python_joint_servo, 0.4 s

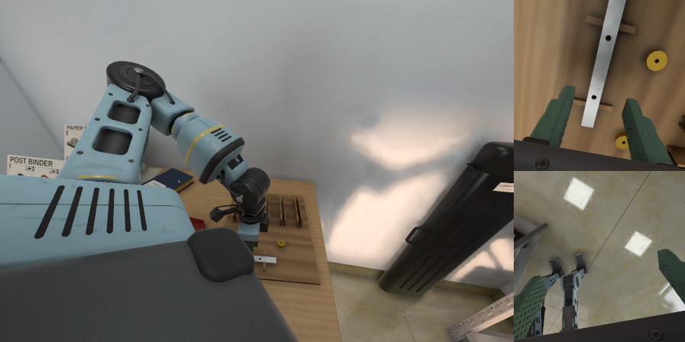R joints 0 131 32 99 125 -83 28, 471 -372 308, 0 0 -100, 0 -100 0, 110. L joints -3 120 9 141 -91 57 23, 316 333 92, -1 2 -100, 64 77 1, 48. Torso joints 409. Base. Head 56 33. Camera 162 74 535, 47 70 -54, 83 -56 0
right.servo_j([0.000, 2.284, 0.552, 1.735, 2.187, -1.452, 0.484])
right.gripper.move(0.110)
left.servo_j([-0.053, 2.093, 0.163, 2.467, -1.587, 0.989, 0.393])
left.gripper.move(0.048)
torso.move(0.409)
base.move(0.000, 0.000, 0.000)
head.move(0.977, 0.571)

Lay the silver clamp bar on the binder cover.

right.servo_j([-0.001, 2.285, 0.553, 1.735, 2.188, -1.452, 0.485])
left.servo_j([-0.091, 2.078, 0.150, 2.465, -1.641, 0.962, 0.404])
left.gripper.move(0.032)
